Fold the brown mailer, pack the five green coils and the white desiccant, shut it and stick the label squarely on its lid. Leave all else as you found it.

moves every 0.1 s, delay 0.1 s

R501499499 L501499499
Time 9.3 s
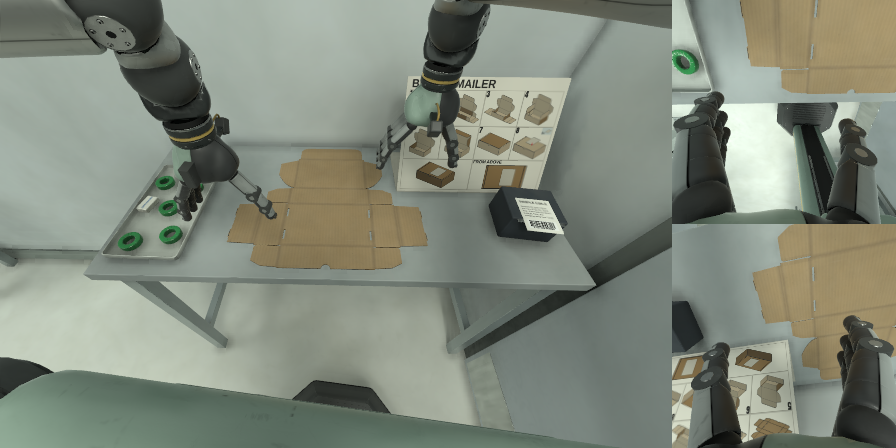C551 R541583360500600499401500511126t500425645i523574647m500574647r477574647e583506299 L452587329501600500599499488126t500576645i523426647m500426647r477426647e387509294

R501497499 L501497499
R501491498e498493501 L500491499e501492501
R500483498e499485501 L500483499e501484501
R500477498e498480501 L501477498e501479501
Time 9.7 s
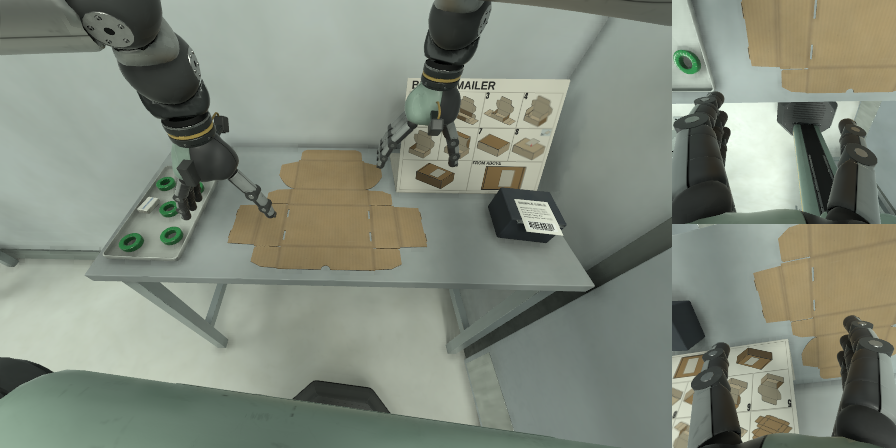C552 R541582360500600499401500511126t500425645i523574647m500574647r477574647e583505299 L452586329501600500599499488126t500576645i523426647m500426647r477426647e387508294

R501475498e497479501 L501475498e502478501
R501476499e497479501 L501476499e502479501
R501478499e497480501 L501477499e502480502
R501481499e498482502 L501480499e501481502
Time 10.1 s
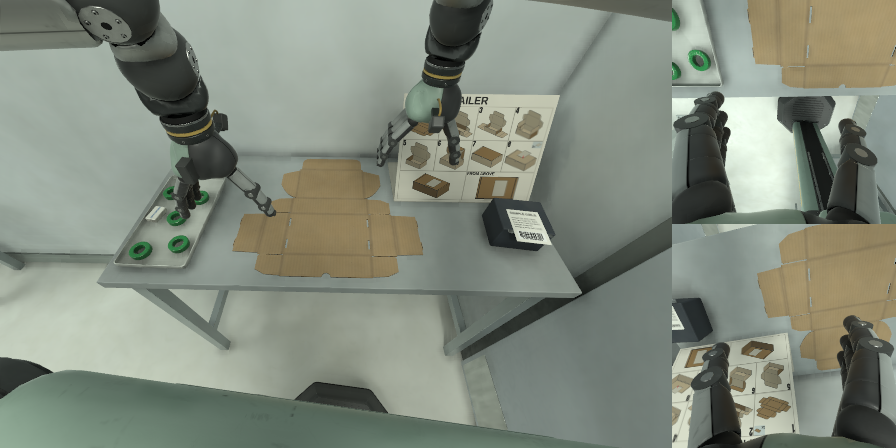C551 R541581360500600499401500511126t500425645i523574647m500574647r477574647e582505299 L452585329501600500599499488126t500576645i523426647m500426647r477426647e387508294

R500480499e498482502 L501480499e501480502
R500479499e498481502 L501479498e501479501
R501481498e499481502 L501480498e501480502
R501487498e500485502 L500486499e501483503
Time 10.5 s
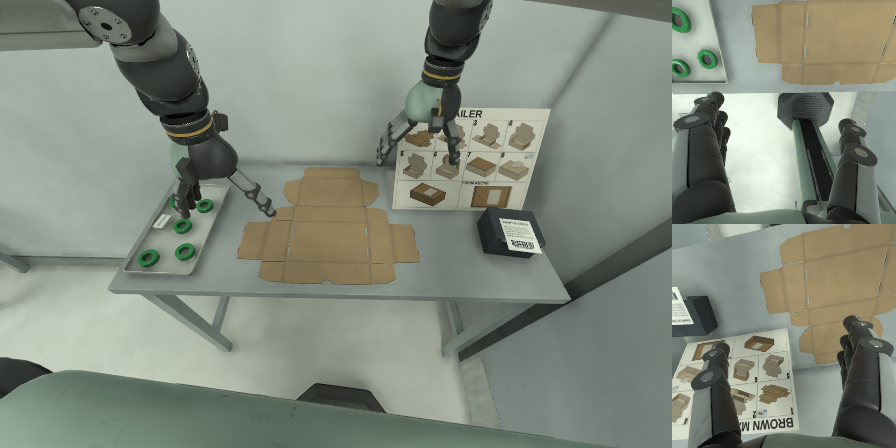C551 R541581360500600499401500511126t500425645i523574647m500574647r477574647e583505299 L452585329501600500599499488126t500576645i523426647m500426647r477426647e387508294

R501494499
hold
hold
hold
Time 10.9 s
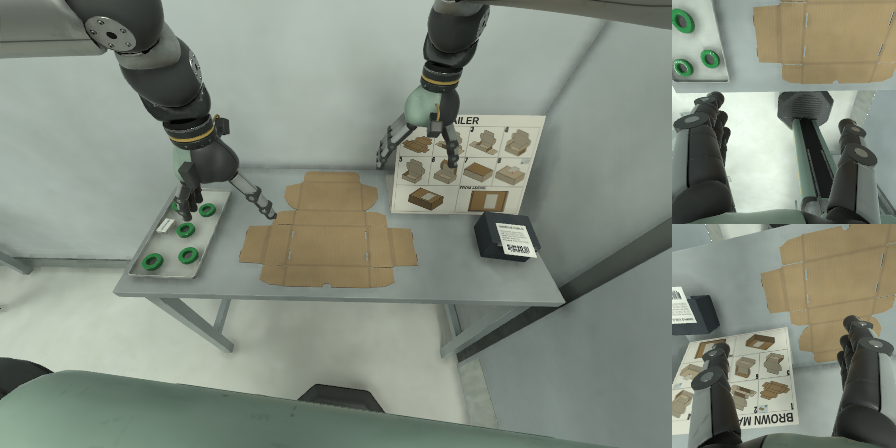C551 R541583360500600499401500511126t500425645i523574647m500574647r477574647e583506299 L452587329501600500599499488126t500576645i523426647m500426647r477426647e387508294

L501498498
B500501499
B497508493
B493520481
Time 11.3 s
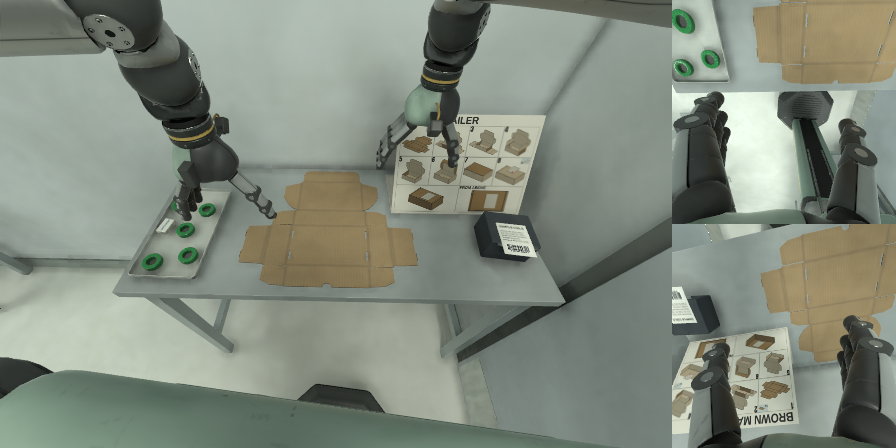C552 R541583360500600499401500511126t500425645i523574647m500574647r477574647e582506299 L452586329500600500599500488126t500576645i523426647m500426647r477426647e386508294

B489534467
B486546457
B484553451
B484554450
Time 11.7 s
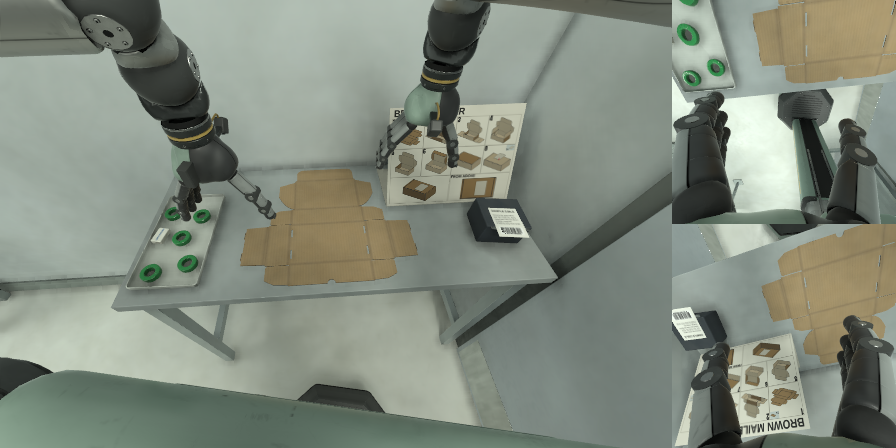C551 R541582360500600499401500511126t500425645i523574647m500574647r477574647e582505299 L452586329500600500599500488126t500576645i523426647m500426647r477426647e387508294

B485552451
B487545457
B490534468
B493521480
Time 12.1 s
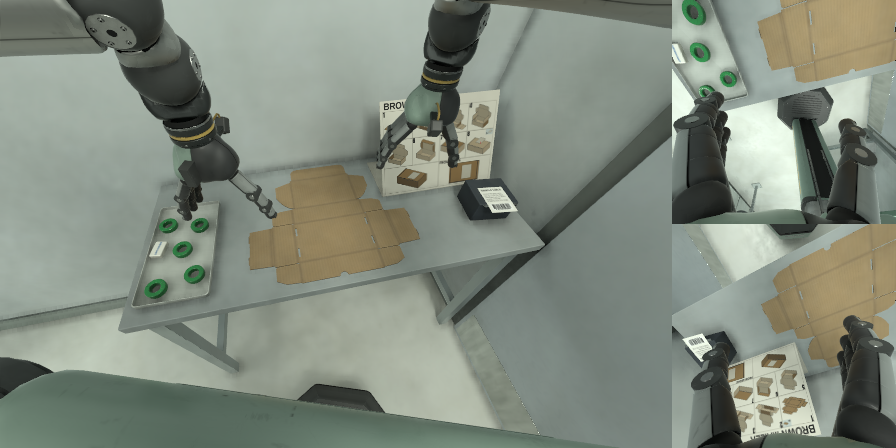C551 R542583360500600499401500511126t500425645i523574647m500574647r477574647e584506299 L453587329501600500599499488126t500576645i523426647m500426647r477426647e389508295

hold
hold
hold
hold
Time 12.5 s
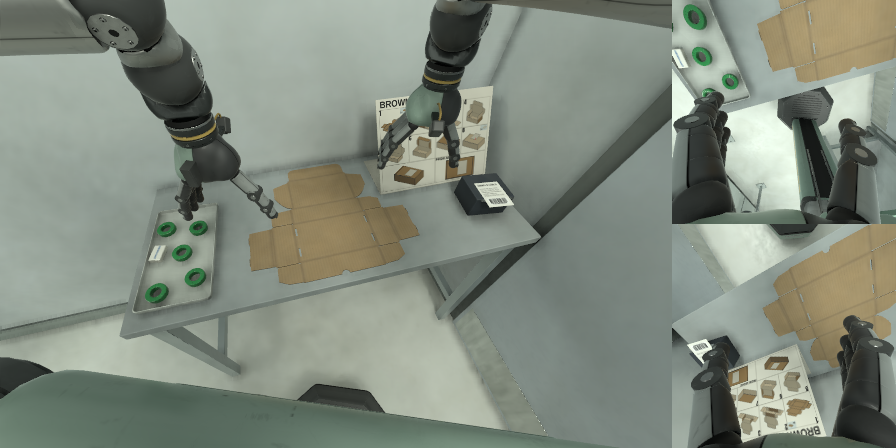C551 R541583360500600499401500511126t500425645i523574647m500574647r477574647e583506299 L452586329500600500599500488126t500576645i523426647m500426647r477426647e387508294

hold
hold
hold
hold
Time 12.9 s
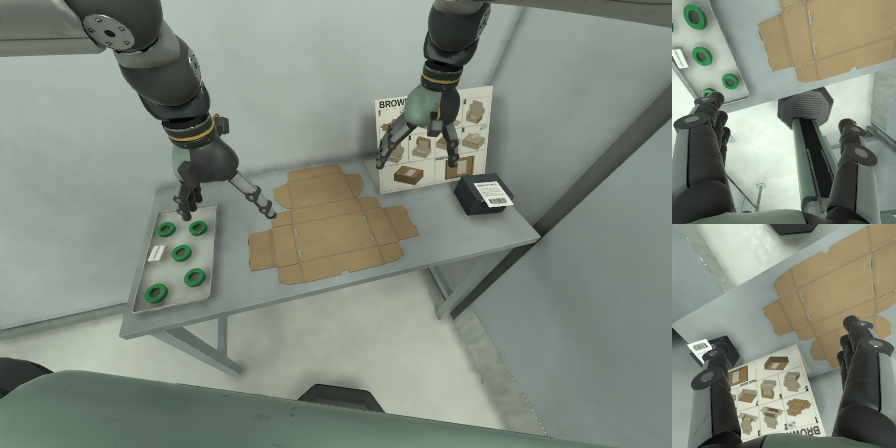C551 R541582360500600499401500511126t500425645i523574647m500574647r477574647e583506299 L452586329501600500599499488126t500576645i523426647m500426647r477426647e388508294

hold
hold
R496506500500492500500t500502500i500498500m500498500r500498500e495499501 L504505508500483500500t500497500i500503500m500503500r500503500e510490501
R492512501501484500500t500506500i500494500m500494500r500494500e491497501 L506511517501467501500t500494500i500506500m500506500r500506500e520479502
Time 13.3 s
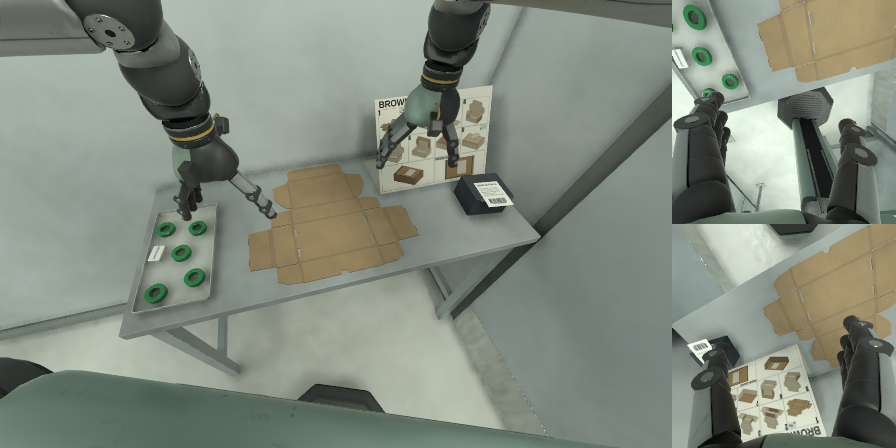C551 R540585360500600499400500502126t500426645i523572647m500572647r477572647e582505299 L453588332500600500600500505126t500574645i523428647m500428647r477428647e389507294

R491515501501482501500t500509500i500491500m500491500r500491500e490496501 L507512521501461501500t500491500i500509500m500509500r500509500e522483506
R491515501500482501500t500510500i500490500m500490500r500490500e491497501 L508512521501461501500t500490500i500510500m500510500r500510500e518496513
R491515501501482501500t500510500i500490500m500490500r500490500e491501503 L508512521501462500500t500490500i500510500m500510500r500510500e515505517
R491515502501482501500t500508500i500489500m500489500r500489500 L507512521501462500500t500492500i500511500m500511500r500511500
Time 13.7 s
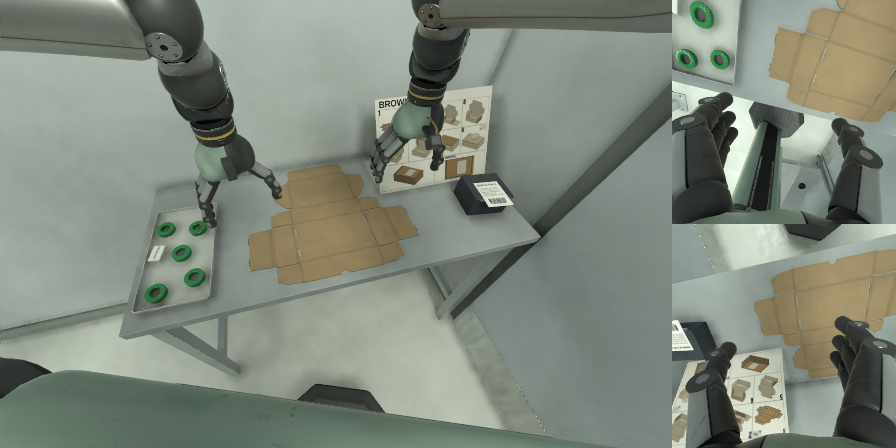C551 R536591361499600500402499478108t500436646i523562647m500562647r477562647e578504299 L456593340499600500584501554108t500564645i523438647m500438647r477438647e397503299

R491515501501482501500t500507499i500489499m500489499r500489499 L507512520501461501500t500493500i500511500m500511500r500511500
R491514501501482500500t500506499i500489499m500489499r500489499 L508512520501461501500t500494500i500511500m500511500r500511500
R492515501501482500500t500506500i500490500m500490500r500490500e493510508 L508512520501461501500t500494500i500511500m500511500r500511500
R491515501500482501500t500507499i500489500m500489500r500489500 L507512520501461501500t500493500i500511500m500511500r500511500
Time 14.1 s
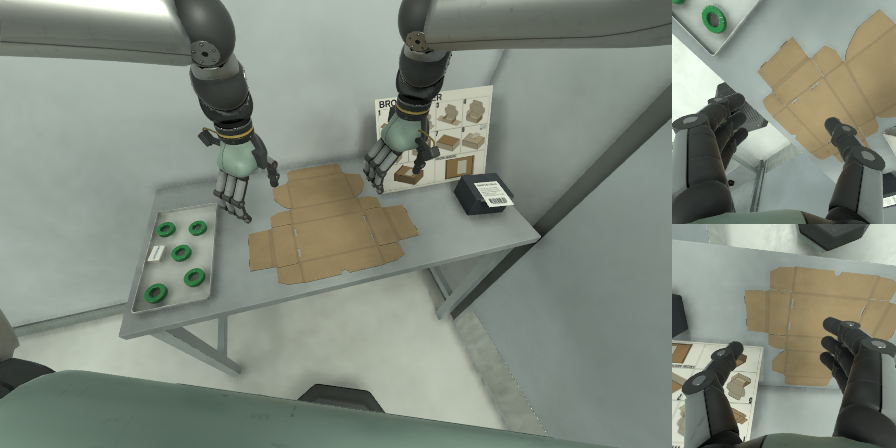C551 R532598362499600501412499452088t500443645i523549646m500549646r477549646e576507301 L459599350498600499538502592088t500557646i523451647m500451647r477451647e403508306

R491514501500482501500t500508499i500489500m500489500r500489500 L507512520501462501500t500492499i500511500m500511500r500511500
R491515501501482501500t500510500i500488500m500488500r500488500 L508513520501461501500t500491499i500512500m500512500r500512500e517512516
R491515501501483501500t500510500i500488500m500488500r500488500 L508513520502461500500t500490500i500512500m500512500r500512500e517512515
R491515501501482500500t500510500i500488500m500488500r500488500 L507512520502461500500t500490500i500512500m500512500r500512500e519508513
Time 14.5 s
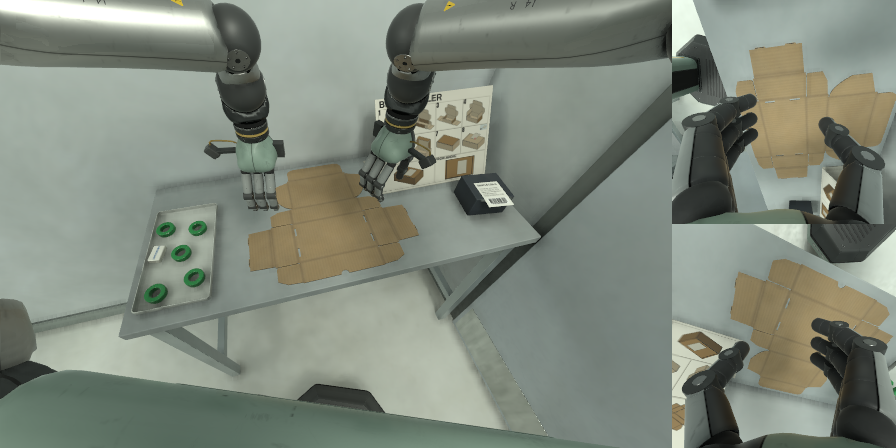C552 R527605363497600500429498430066t500452645i523536647m500536647r477536647e573510303 L462605359498600499480501598066t500549645i523464647m500464647r477464647e410513313

R491514502501482500500t500510500i500488500m500488500r500488500 L507512520501461501500t500490500i500512500m500512500r500512500e522506512
R491514501501482501500t500510500i500488500m500488500r500488500 L507512521501462500500t500490500i500512500m500512500r500512500e521511513
R492515501501482501500t500511500i500488500m500488500r500488500 L508512521500461500500t500489500i500512500m500512500r500512500
R491515502500482501500t500512500i500488500m500488500r500488500 L507512520500461499500t500489500i500512500m500512500r500512500
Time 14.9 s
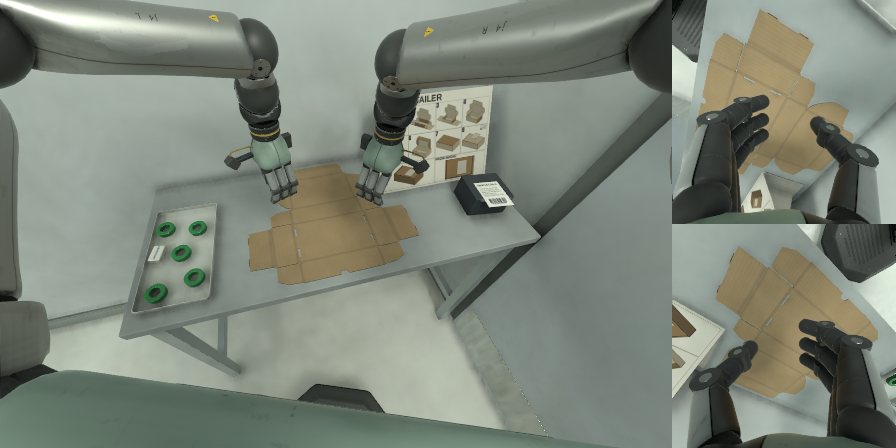C551 R523612364497600500451499413042t500463645i523522647m500522647r477522647e569512305 L465611369498600497428501570042t500538645i523478647m500478647r477478647e418517318

R491515502500482500500t500512500i500490500m500490500r500490500 L507512520501461499500t500488500i500506500m500506500r500506500
R491515501501482500500t500512500i500495500m500495500r500495500 L506513520501461500500t500487500i500506500m500506500r500506500
R490514501501482501500t500512500i500496500m500496500r500496500e492514507 L507512520501461500500t500487500e520516510
R492514501501482501500t500512500i500498500m500498500r500498500e492516507 L508512520501462499500t500487500i500503500m500503500e521511509
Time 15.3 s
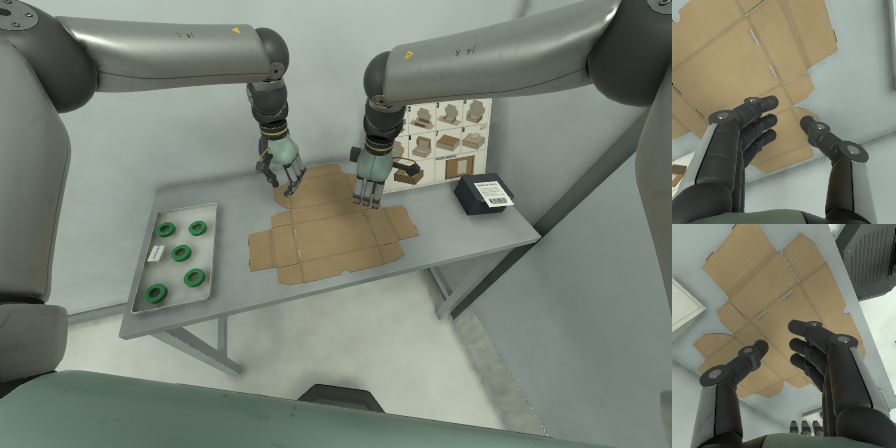C552 R519618365496600499477499403020t500476645i523513647m500513647r477513647e565516308 L468617378501600497402501517021t500525645i523486647m500486647r477486647e424525323

R492515501501482500500t500503499e490516507 L509512520501462499500t500497499i500503499m500503499r500503499e522515508
R491515501501482500500t500511496i500493498m500493498r500493498 L508512520501461500500t500488495i500507497m500507497r500508497e523521509
R491515501500482501500t500502500i500499500m500499500r500499500e489515506 L507512520501461500500t500497500i500501500m500501500r500501500e524523508
R491515501500483501500t500503501i500501500m500501500r500501500e491517506 L507512520501461499500t500496500e526523507
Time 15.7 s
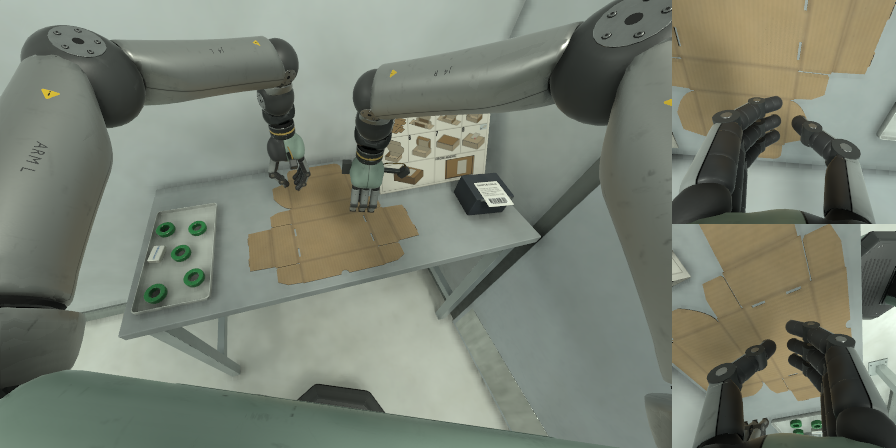C552 R515625366495600499505499400007t500485643i523509646m500509646r477509646e561522310 L471623388503600498409502459006t500515643i523491645m500491645r477491645e433533326

R492515501501484500500t500501502e491519506 L507512520501461499500t500499502i500497501m500497501e530524506
R493515500501485500500t500504498i500499499m500499499r500499499e491519506 L508512519501461499500t500494498i500503499m500503499r500502499e535521503
R496516500500491500500t500512494i500493497m500493497r500493497 L508512519501461499500t500499501i500499500m500499500r500499500e540523501
R499517499t500501500i500501500m500501500r500501500 L507513518501465500500e545525499
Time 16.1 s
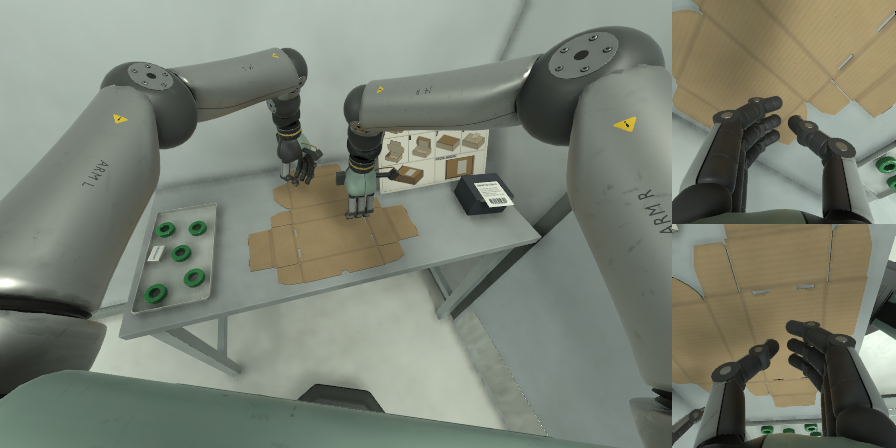C552 R511633367495600498525499403004t500488643i523509645m500509645r477509645e558529312 L474629398505600500448503415004t500512644i523490646m500490646r477490646e447542328

R501518498 L504524510501478500500
R501516499 L502529502
R500509499i500502501m500502501r500502501 L499520498
L499507497
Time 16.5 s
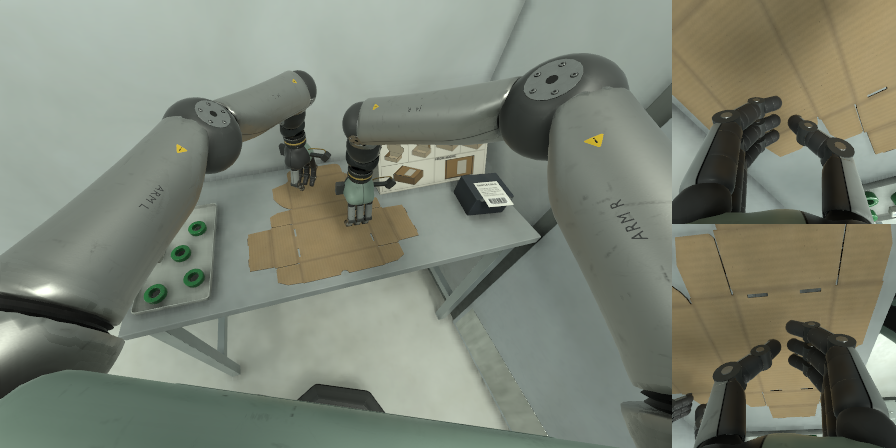C552 R511640367495600498525499403007t500487644i523512646m500512646r477512646e557533313 L475639401505600501465502406008t500514645i523488646m500488646r477488647e455551327

hold
hold
hold
hold
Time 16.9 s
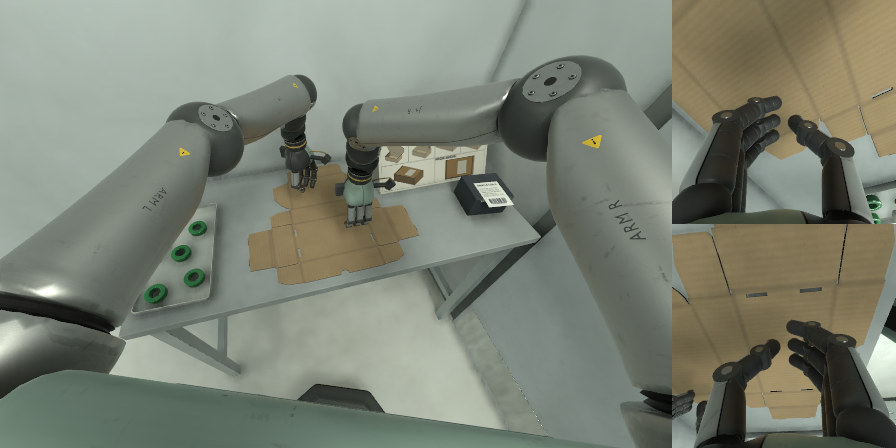C552 R511640367495600498525499403008t500487645i523512646m500512646r477512646e557533313 L475640401505600501465503406008t500514645i523488646m500488646r477488647e455551327

hold
R501499498
hold
hold
R500514498e500518503 L502514497
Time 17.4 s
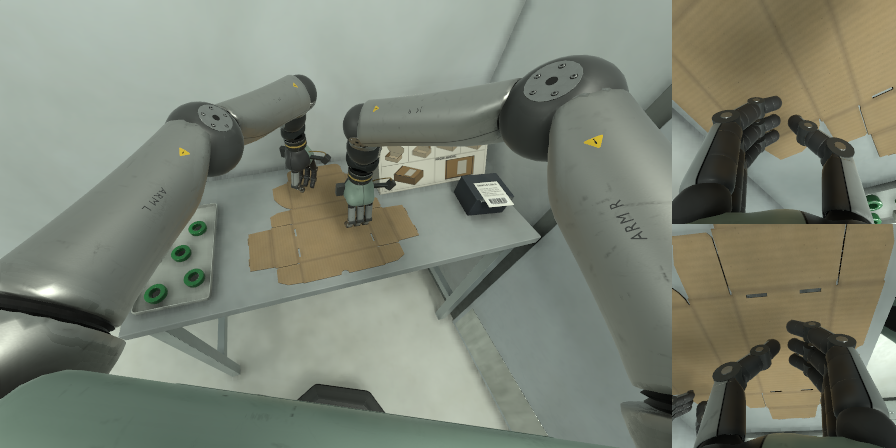C552 R512640367495600498525499403008t500487645i523512646m500512646r477512646e557533313 L475640401505600501465503406008t500514645i523488646m500488646r477488647e455551327

R500528498e500530505 L504528497
R501528498500500500500e495524503 L504527496
R500517500e496514502 L501516497
R500511498e496514501 L500512496
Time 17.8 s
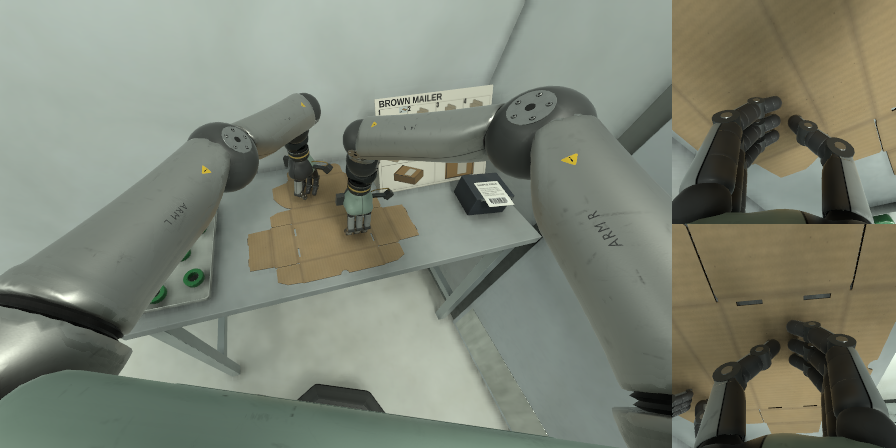C552 R511650367495600498525499403008t500487645i523511646m500512646r477512646e557541314 L476649401505600501465503406007t500513645i523488646m500488646r477488647e459559326

R500511498e498515502 L500511496
R500512498i500501501e497512501 L500512497t500501500
hold
Rt500502500r500499500 Lt500502501
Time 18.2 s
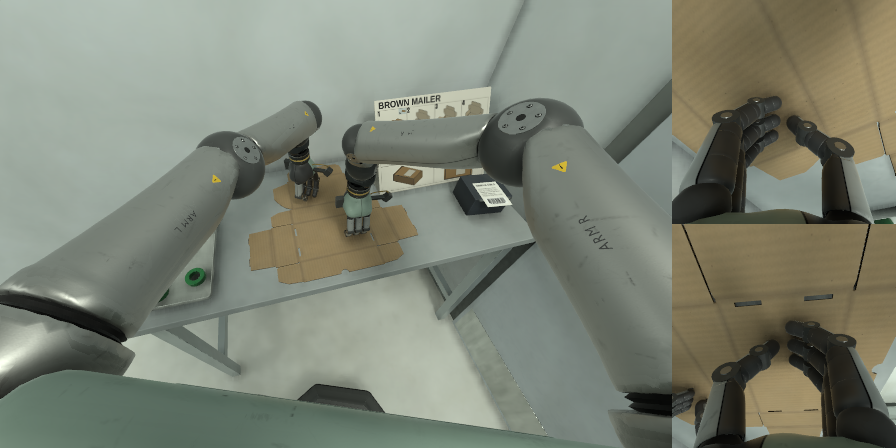C551 R511650369496600500525501403008t500486644i523511645m500511646r477512646e556544316 L476650403504600502465504406006t500512644i523488646m500488646r477487646e461561328

Rt500505498i500499500m500498499r500497499 Lt500502501
Rt500509496i500497499m500496498r500495498 Lt500502502
R500510498t500510496m500495498r500495498 L500510497t500503502
R500509497t500510496i500496499m500495499r500496498 L499510496
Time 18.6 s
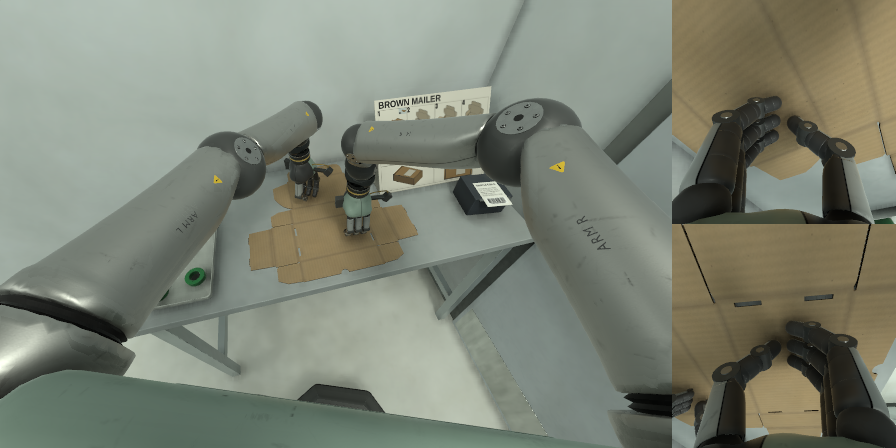C551 R511651368496600499524500403000t500491642i523509644m500509644r477508645e556544316 L476650403504600502465504406006t500512644i523488646m500488646r477488646e461561328

R498507492t500508497i500497500m500496500r500497499 L497512488e478495505
R497507484t500505498i500498501 L496512479e458489507
R495506477t500503499m500499501r500500501 L495511473t500505503r500503501e452491507
R494505474t500501500i500503502m500501501r500502501 L495510470497500499500t500507504r500504501e459496503
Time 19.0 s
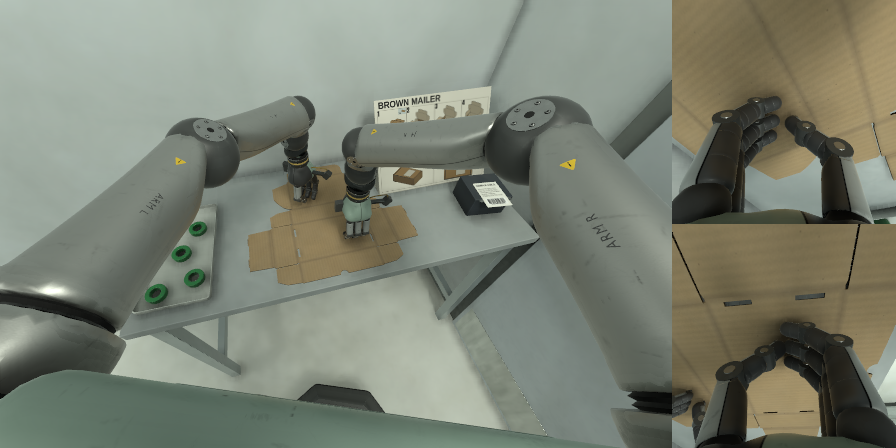C551 R510652363496600500524501403000t500493641i523504643m500506644r477505644e560543315 L475651398504600504465505407005t500510643i523488646m500487646r477485646e445555329

R498495476t500500501i500504503m500502502r500503501 L498510473t500508504e475500500
R502484479500500501500t500498502i500505503m500503502r500503501 L501511477t500508503r500506500e486501499
R505482478506501502500t500494503i500506503m500504502r500505502 L503511479t500510504r500504500e490503500
R506487472512500502500 L503511479t500511504
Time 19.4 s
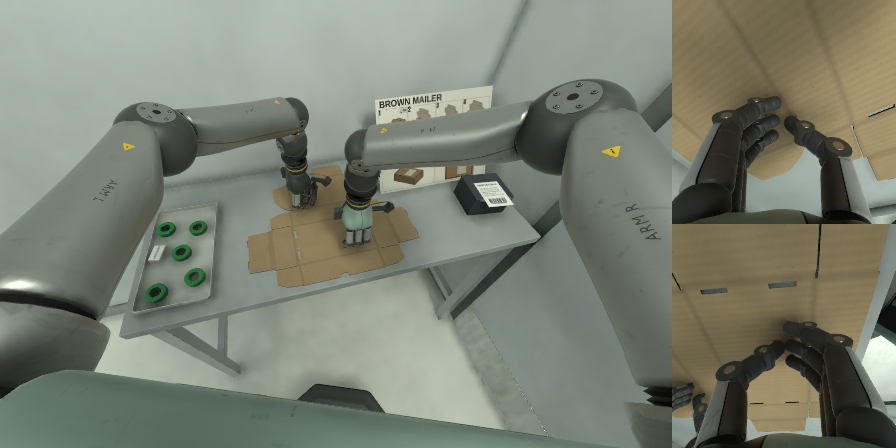C551 R511646351494600506524507403002t500490643i523510646m500510646r477509646e569536314 L476650389504600503465505406003t500509643i523488646m500488646r477490646e436551329

R506491469515500503500t500495502i500503501 L503511480t500512504r500502501
R505491468516500503500 L503510481t500513504r500500501
R505492469515500503500r500501500 L503510482t500514504
R504492469515500503500 L503510482t500515505r500498502
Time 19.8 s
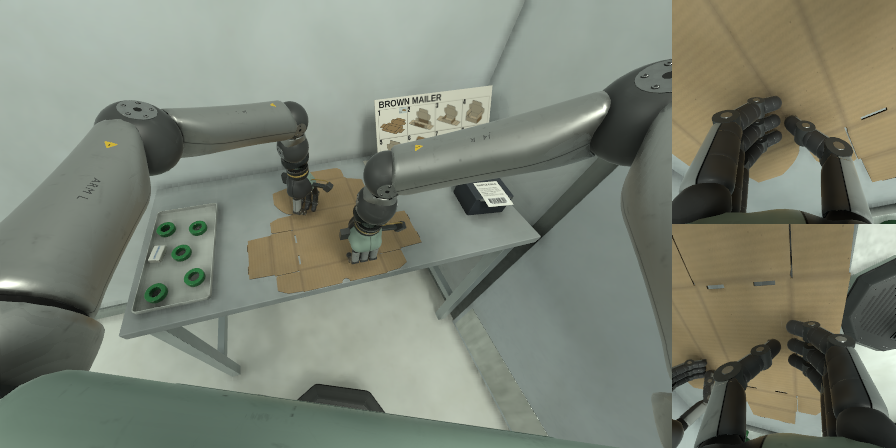C551 R513642340490596527524528407007t500487645i523512647m500512647r477511647e582532310 L477650384504600503465504406004t500510643i523488646m500488646r477492646e431551328

R504492469515501503500 L502510482r500496502
R505492469515501503500 L502510482t500515505r500495502
R505493469516500502500e491496502 L503511483r500495502
R505493470516500502500e475498506 L503511483t500515505r500494502
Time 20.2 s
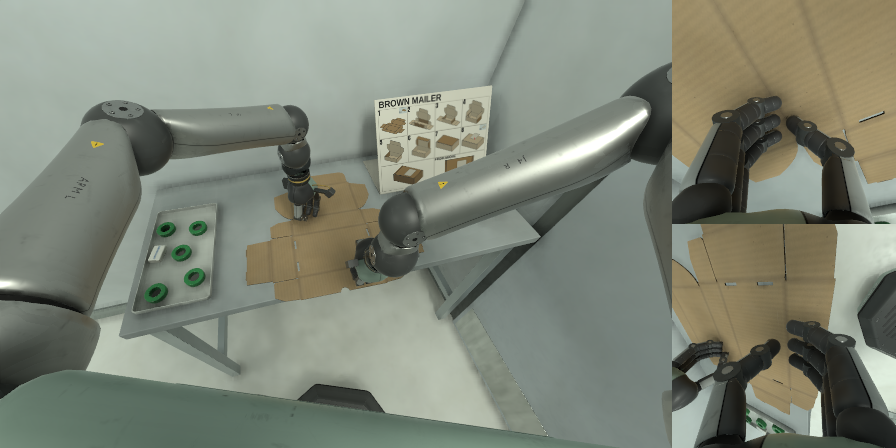C551 R516638327486586548521550416008t500487645i523512647m500512647r477512646e582530310 L478650379504600503465504406006t500512644i523488646m500488646r477491646e428551328

R504494472514501502500e466499508 L502511483t500516505r500494502
R503495475512501502500 L501511485r500494502
R502495482510500501500 L501511487r500494502
R500497491506500501500 Lt500516505
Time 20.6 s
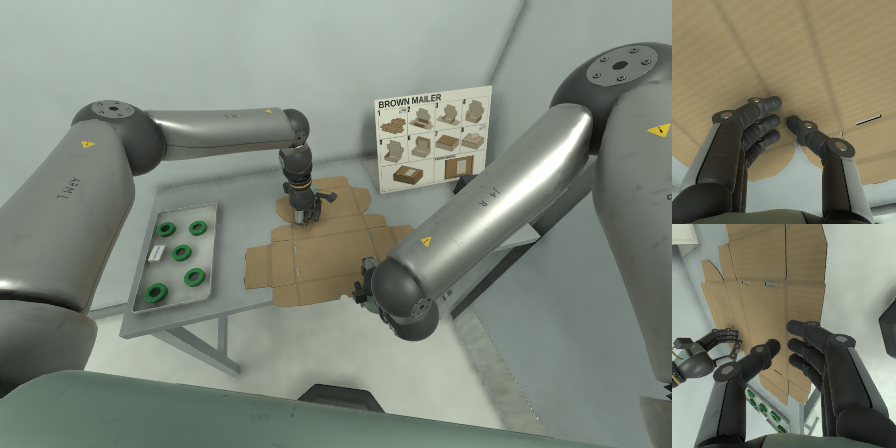C551 R518636317483575563519566427008t500487645i523512647m500512647r477512646e563530313 L479650375504600503465504406006t500512644i523488646m500488646r477489646e426550328

Lt500517506
hold
hold
L500511493
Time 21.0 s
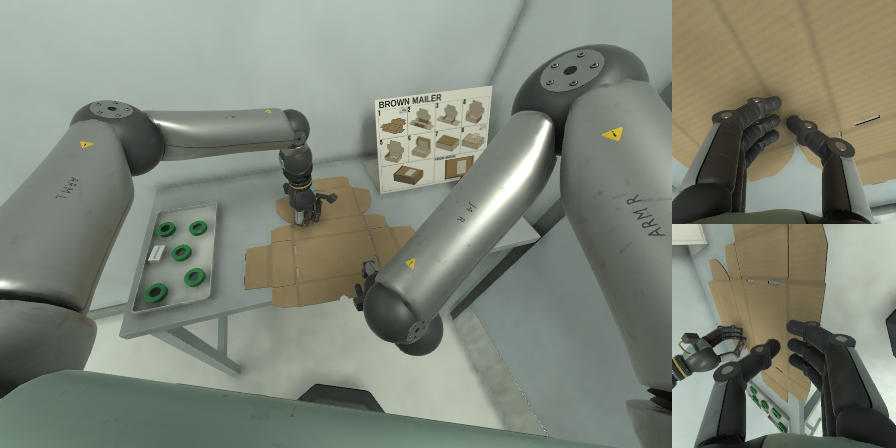C551 R518635316483574565518567428008t500487645i523512647m500512647r477512646e559531313 L479649375504600503465504406006t500512644i523488646m500488647r477488646e425550328

hold
R499500499
Lr500496502
hold
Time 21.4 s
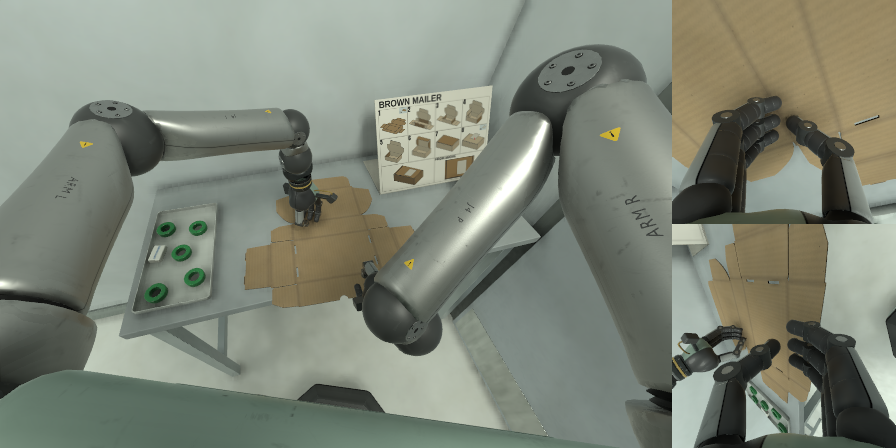C551 R517636316483574565518567428008t500487645i523512647m500512647r477512646e559531313 L479649375504600503465504406006t500512644i523488646m500488647r477488646e426550327

hold
L500511490t500518505
L499511486499499499500
L498511485499497499500t500518505
L497511485
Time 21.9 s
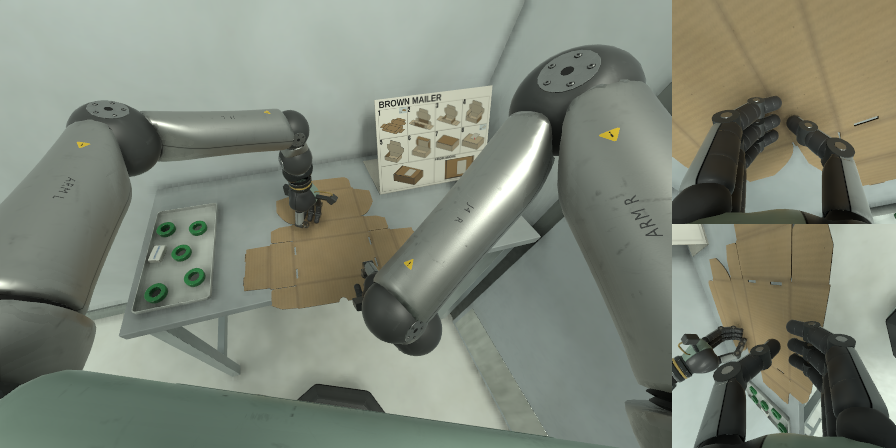C551 R517636316483574565518567428008t500487645i523512647m500512647r477512646e559531313 L479649373505600503466504406007t500513644i523488646m500488647r477487647e423551327

L497512485498498500500r500498502
L497512485498497500500
L497512484r500501501
L497513484498498499500t500514504r500504500
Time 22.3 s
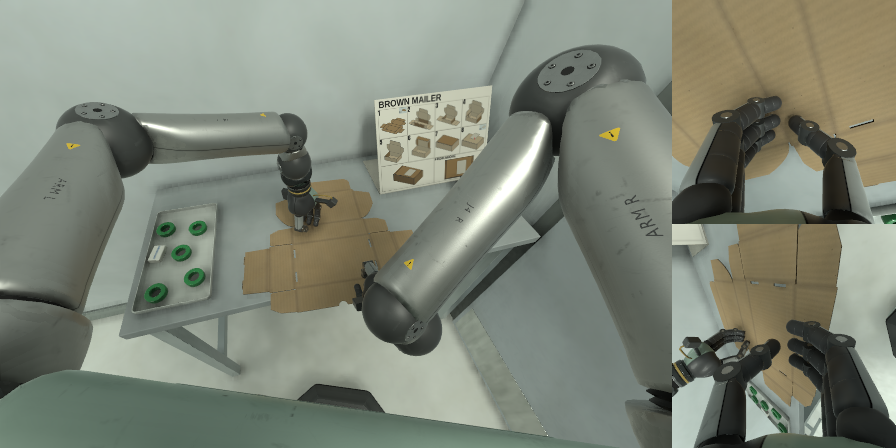C551 R517636316483574565518567428008t500487645i523512647m500512647r477512646e559531313 L479649370504600504470505405010t500516645i523488646m500488647r477481648e420551326

L497513488t500512504r500506500
Lt500511504r500507499
Lr500508499
Lt500510503r500509498
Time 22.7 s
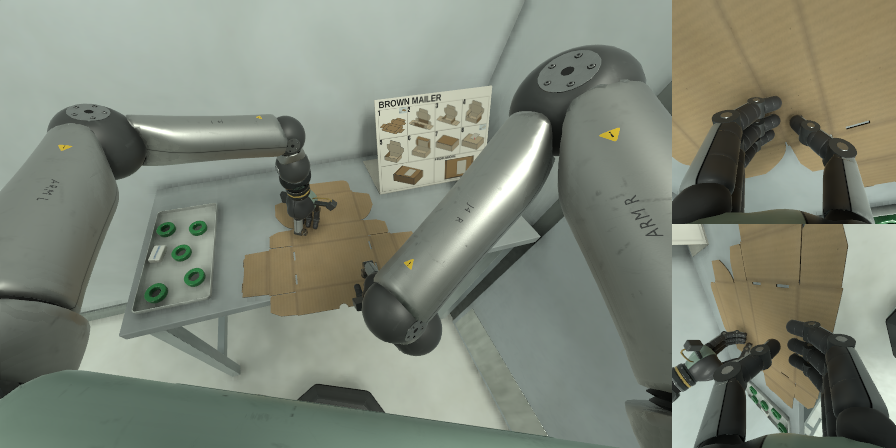C551 R517636316483574565518567428008t500487645i523512647m500512647r477512646e559531313 L479649368505600504471505404010t500516645i523488646m500488647r477482648e419551326

R499500499 L498511493t500509503r500510498
R497503499500502500500e490499500 L498499493r500511497
R495506498500504500500e475498499 L496486495t500509503r500509497
R494507497500504500500e472500498 L490479508499498500500t500506502r500502499
R494507497500504500500e477501498 L482481519499497500500t500495498r500497500e502482500
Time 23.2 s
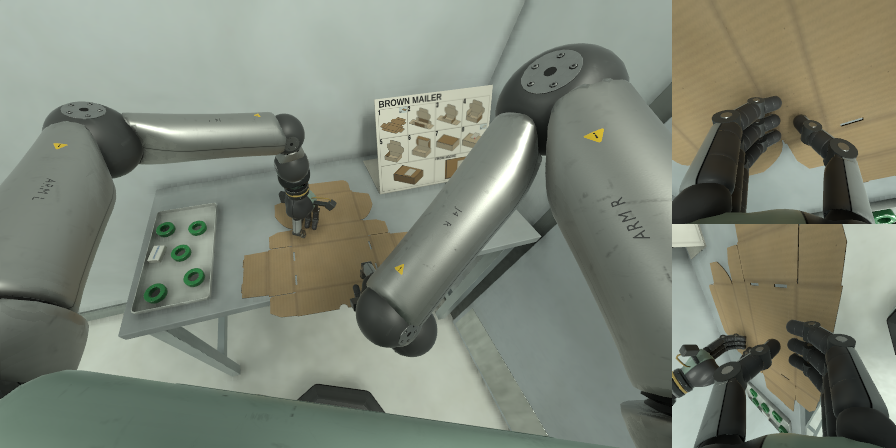C552 R516637316486574565515567427008t500487645i523512647m500512647r477512646e549530312 L478645366504600502471503404017t500523648i523488646m500488647r477492646e418548325

R497507498 L477488527500496501500t500492497r500496501e507484501
R499507498500501500500 L474493531500496501500t500491497r500496501e507491501
R500507499500501500500 L474496532499496501500
R500506498 L473495533500496502500
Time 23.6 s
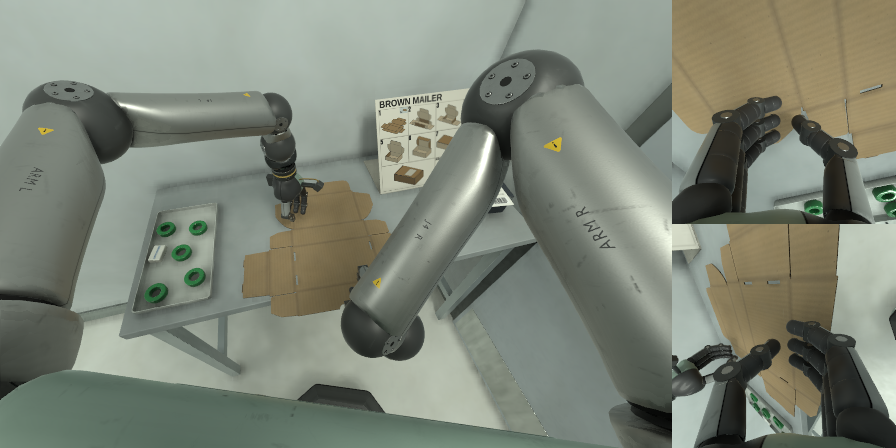C551 R515640316488575565513567427008t500487645i523512647m500512647r477512646e545532312 L467641379503600501477501403010t500516645i523488646m500488647r477489646e421542326

R500505498 L473495532500496502500
R501505498 L473497530500496502500
R501505498 L473499530500495502500
R501506498 L477503527500495501500
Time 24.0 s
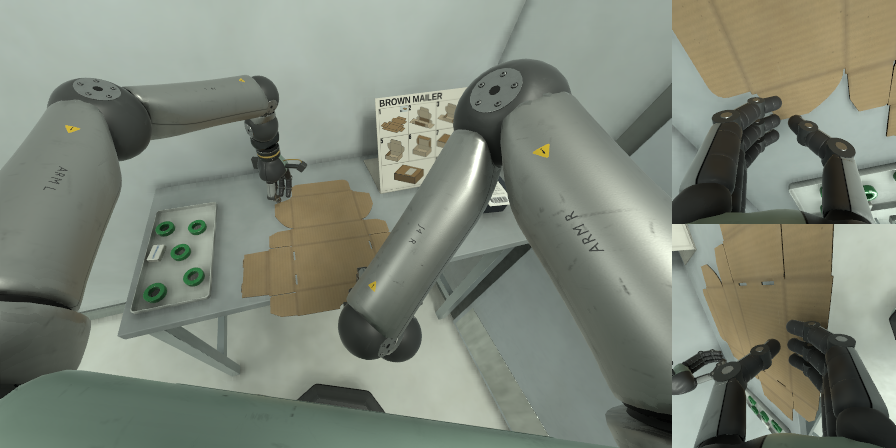C551 R515642316488575566513567427008t500487645i523512647m500512647r477512646e544534312 L455639393501600500483500401008t500514645i523488647m500488647r477488646e430545328

R501506498 L486511518501494501500
R501505498 L494519507501493501500
L498514500
hold
